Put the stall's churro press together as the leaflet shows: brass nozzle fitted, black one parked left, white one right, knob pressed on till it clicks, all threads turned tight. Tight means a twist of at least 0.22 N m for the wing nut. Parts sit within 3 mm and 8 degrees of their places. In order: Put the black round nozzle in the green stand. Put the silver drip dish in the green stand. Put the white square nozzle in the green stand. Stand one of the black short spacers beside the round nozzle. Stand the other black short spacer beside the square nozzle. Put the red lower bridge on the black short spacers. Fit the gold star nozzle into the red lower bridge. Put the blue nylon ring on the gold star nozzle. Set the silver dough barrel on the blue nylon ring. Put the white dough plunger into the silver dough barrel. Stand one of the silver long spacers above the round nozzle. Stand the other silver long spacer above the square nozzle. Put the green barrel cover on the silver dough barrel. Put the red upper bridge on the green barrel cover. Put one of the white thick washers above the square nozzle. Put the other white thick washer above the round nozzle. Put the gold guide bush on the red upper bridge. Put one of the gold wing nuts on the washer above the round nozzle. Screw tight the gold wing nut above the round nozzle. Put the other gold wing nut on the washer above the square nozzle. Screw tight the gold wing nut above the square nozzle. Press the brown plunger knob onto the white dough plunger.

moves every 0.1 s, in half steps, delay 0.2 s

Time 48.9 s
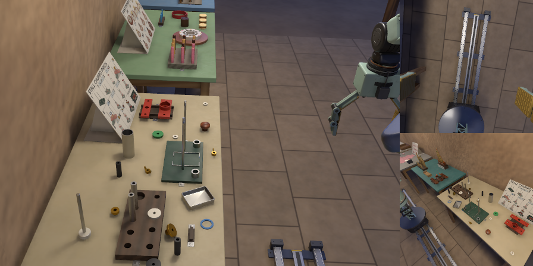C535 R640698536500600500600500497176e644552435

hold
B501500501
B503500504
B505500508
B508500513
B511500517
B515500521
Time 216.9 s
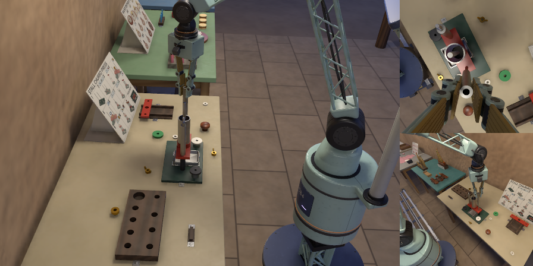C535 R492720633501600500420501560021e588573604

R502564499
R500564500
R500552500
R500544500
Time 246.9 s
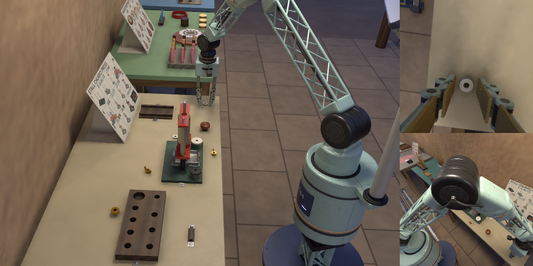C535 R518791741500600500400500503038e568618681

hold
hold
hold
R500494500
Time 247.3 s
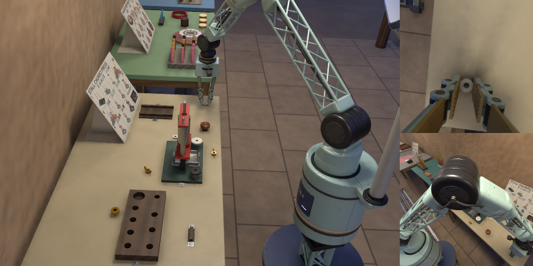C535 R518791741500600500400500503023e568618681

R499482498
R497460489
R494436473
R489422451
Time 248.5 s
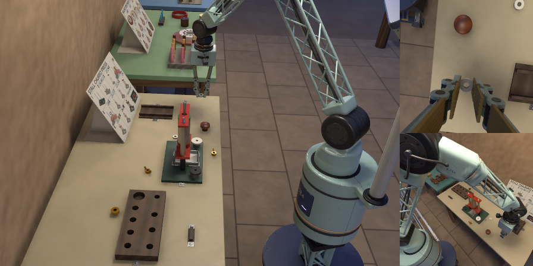C535 R511760710499600502400499503023e574595653

R476438407
R478438406
R478438406
R478438406
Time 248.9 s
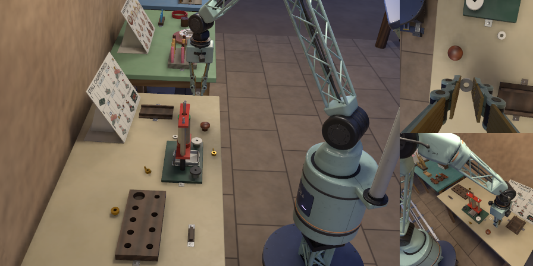C535 R506747691500600502400499503023e578586638

R476438407
R476438407
R476438407
R478438406
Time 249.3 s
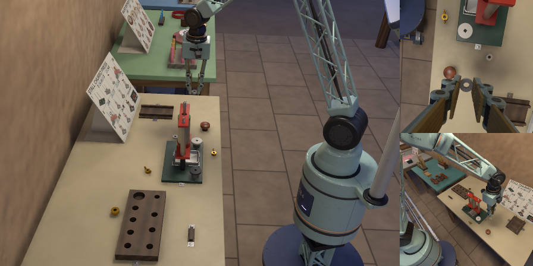C535 R501734671500600502400500503023e583579624

R478438404
R476440407
R477444411
R481454422
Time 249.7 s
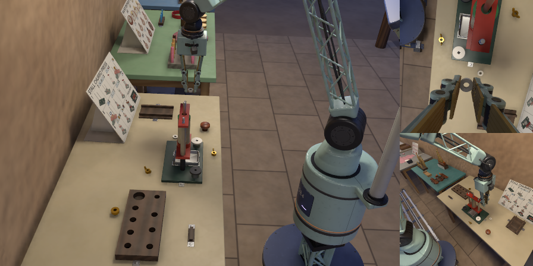C535 R497721652500600502400499503023e589574612

R484464434
R486476452
R490484467
R495492483
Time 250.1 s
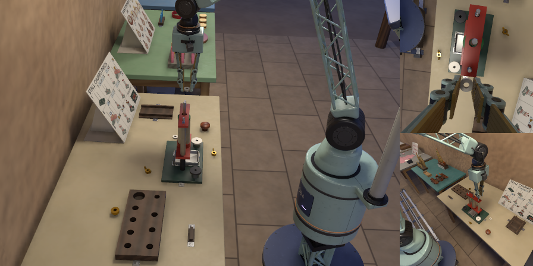C535 R493711636500600502400500503023e593571604

hold
hold
hold
hold
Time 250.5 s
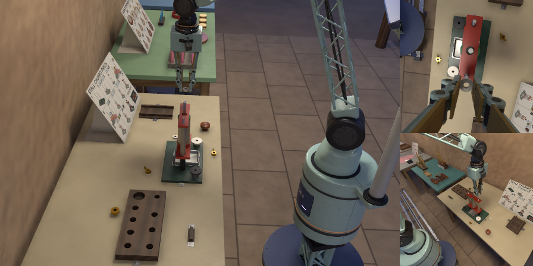C535 R493710633500600500400500503023e593571602

R499508498
R499520498
R498536501
R498546501
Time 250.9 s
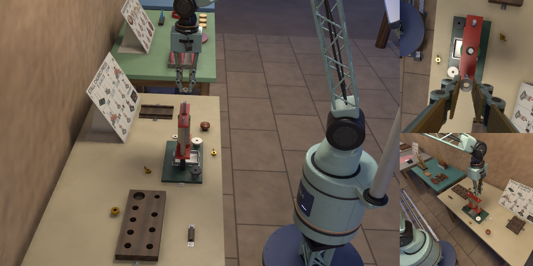C535 R493711633500600500400500503023e593571602

R500542500
R500532500
R502520499
R500516500
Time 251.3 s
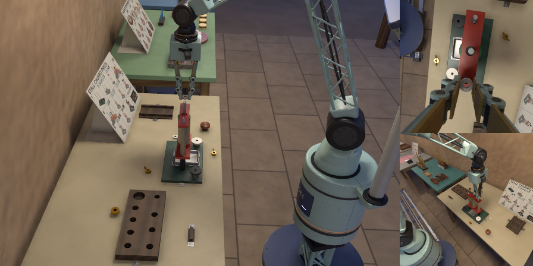C535 R492720633501600500400501503023e589573604

R500512500
R500510500
R500506500
hold
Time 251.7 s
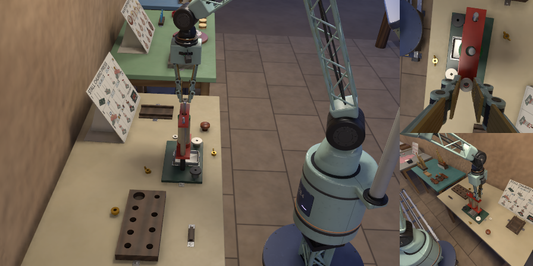C535 R492723633500600500400500503023e587574604

hold
R500508500
R500516500
R500520500
R500518500
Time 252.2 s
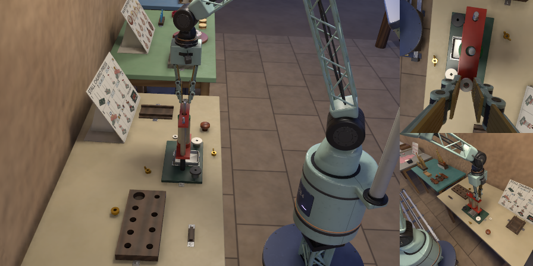C535 R492724633500600500400500503023e587574604

R500516500
R500512500
R500506500
hold
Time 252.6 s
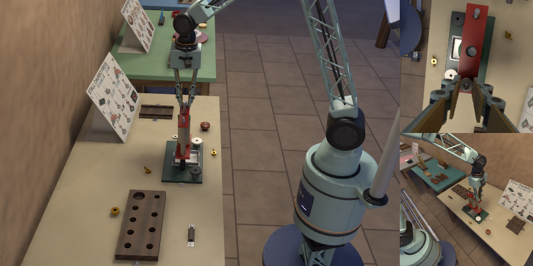C535 R492728633500600500400500503023e584575605

hold
R500500500500500500515
hold
hold
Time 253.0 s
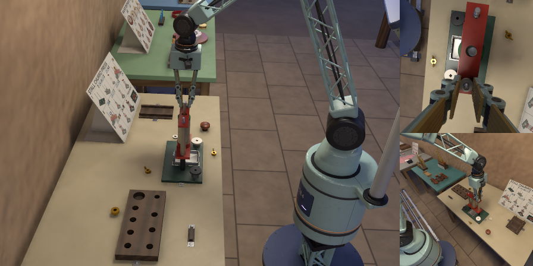C535 R492728633500600500400500503023e584575605

hold
hold
hold
R500494500
R500482500
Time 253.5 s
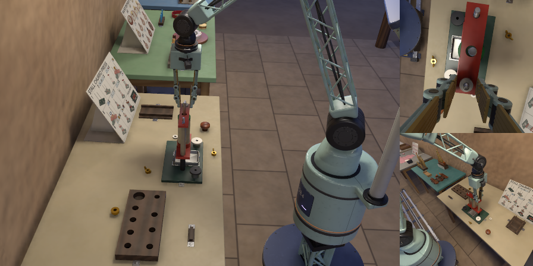C535 R492728633500600500400500503038e584575605

R500460500
R499438502500498500500
R495436512500496500510
R489452526499494498500
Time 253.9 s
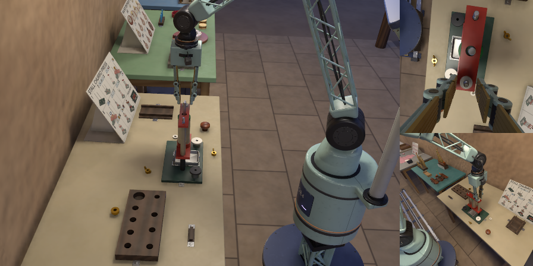C535 R492723633500600500400500503038e586574604

R483482541499490498500
R482512551499488498500
R482544551500488500500
R482572545500490500500
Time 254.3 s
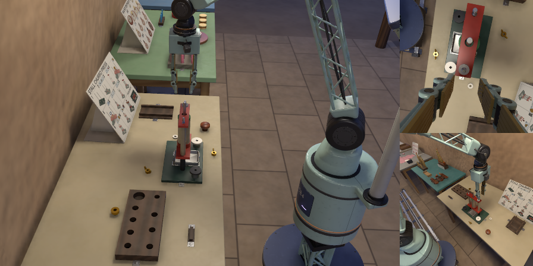C535 R490715639500600500400500497048e589573605

R485592540502490501500
R488602535502490501500
R487606533502492501500
R487610533502492501500
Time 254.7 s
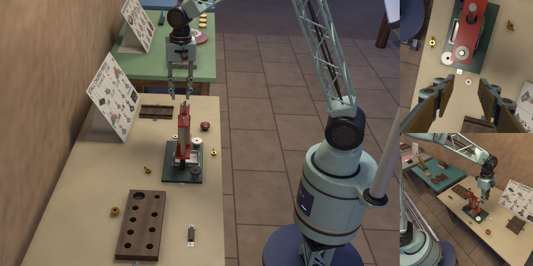C535 R487730648501600499401501489048e579578612

R489612533503492503500
R489610533503492503500
R489606533503492503500
R490602530501492504500
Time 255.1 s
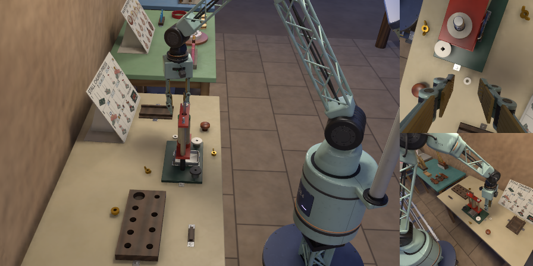C535 R484753655501600499401501483048e565587620

R493588525501494504500
R494572521503496503500
R494552514502496501500
R497532509
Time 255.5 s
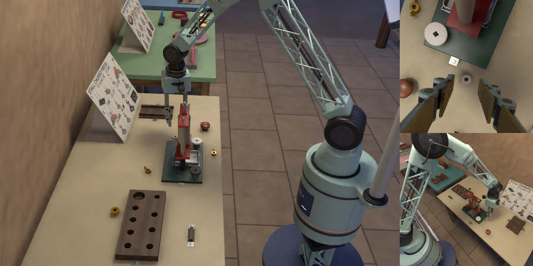C535 R482773661501600499402501478048e553598629

R499520504
R501508502
hold
hold
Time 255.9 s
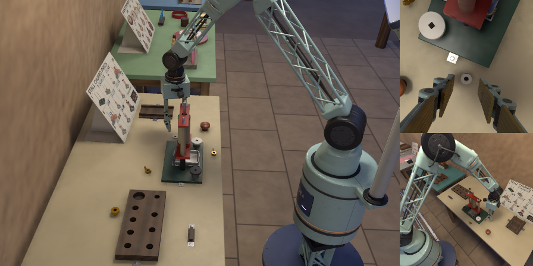C535 R481779663501600499403500477048e548603632

hold
R500508500
R500520500
R500536500
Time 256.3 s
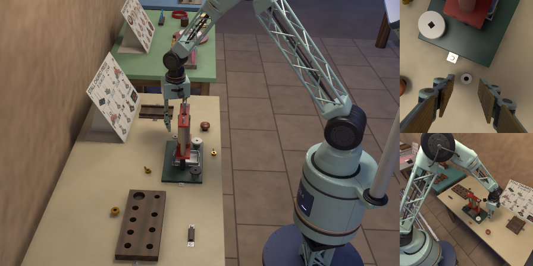C535 R481779663500600500403500477048e548603632

R500544500
R500542500
R500534500
R500524500
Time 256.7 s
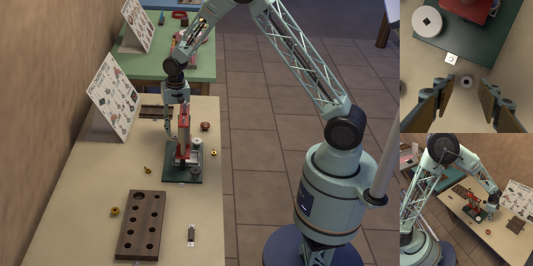C535 R481787663501600500403501477048e545606633

R500516500
R500506500
hold
hold
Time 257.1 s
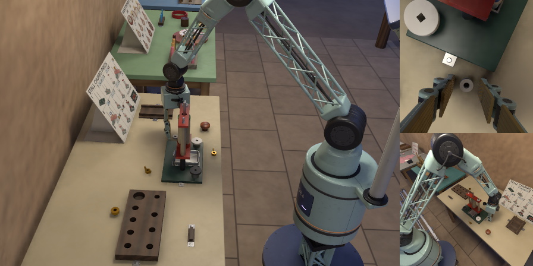C535 R481791663500600500403500477048e542609635

R500500500500500500460
R500500500500500500460
R500500500500500500460
R500500500500500500460
R500500500500500500470
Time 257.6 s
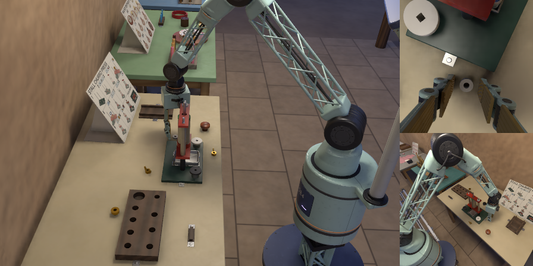C535 R481791663500600500403500477043e542609635

hold
R500494500
R500480500
R499456496
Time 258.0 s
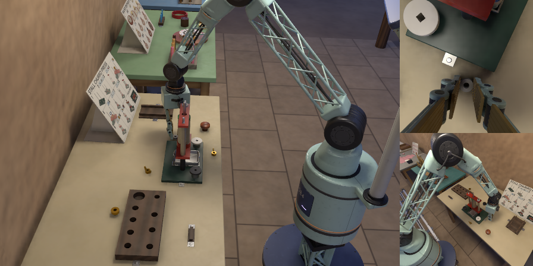C535 R481791663500600500403500477024e542609635

R502428491
R503406482
R505394475
R503392470
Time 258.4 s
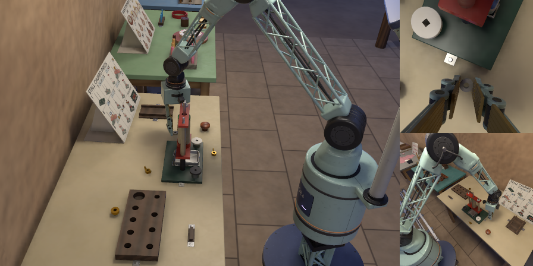C535 R481783662500600500403500477024e547604632

R505390467
R505390467
R507390467
R504390465
